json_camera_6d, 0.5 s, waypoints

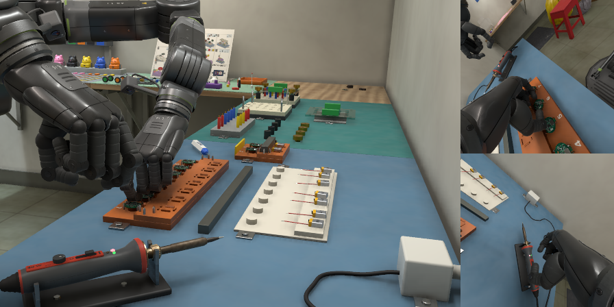R -150 39 536, -3 97 24, 97 8 -22, 15, tips 17 26 107, 18 68 108, 6 43 74, -10 40 66, -22 39 60. L -133 74 807, -3 97 25, 38 -22 90, 15, tips 18 -26 107, 18 -67 108, 7 -44 68, -10 -41 61, -22 -41 55. Base. Camera 1066, 3 -97 -25
{"right": {"position": [-0.150, 0.039, 0.536], "rotation": [0.231, -0.232, 0.945, 0.973, 0.082, -0.218], "gripper": 0.015, "thumb": [0.017, 0.026, 0.107], "index": [0.018, 0.068, 0.108], "middle": [0.006, 0.043, 0.074], "ring": [-0.010, 0.040, 0.066], "little": [-0.022, 0.039, 0.060]}, "left": {"position": [-0.133, 0.074, 0.807], "rotation": [-0.924, -0.117, 0.364, 0.382, -0.220, 0.898], "gripper": 0.015, "thumb": [0.018, -0.026, 0.107], "index": [0.018, -0.067, 0.108], "middle": [0.007, -0.044, 0.068], "ring": [-0.010, -0.041, 0.061], "little": [-0.022, -0.041, 0.055]}, "base": [0.000, 0.000, 0.000]}

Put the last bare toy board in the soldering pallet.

{"right": {"position": [-0.150, 0.039, 0.536], "rotation": [0.231, -0.231, 0.945, 0.973, 0.082, -0.218], "gripper": 0.015, "thumb": [0.017, 0.026, 0.107], "index": [0.018, 0.068, 0.108], "middle": [0.006, 0.043, 0.074], "ring": [-0.010, 0.040, 0.066], "little": [-0.021, 0.039, 0.059]}, "left": {"position": [-0.127, 0.042, 0.824], "rotation": [-0.944, -0.193, 0.266, 0.308, -0.237, 0.921], "gripper": 0.018, "thumb": [0.017, -0.024, 0.107], "index": [0.017, -0.070, 0.108], "middle": [0.007, -0.044, 0.073], "ring": [-0.010, -0.041, 0.063], "little": [-0.021, -0.040, 0.058]}, "base": [0.000, 0.000, 0.000]}
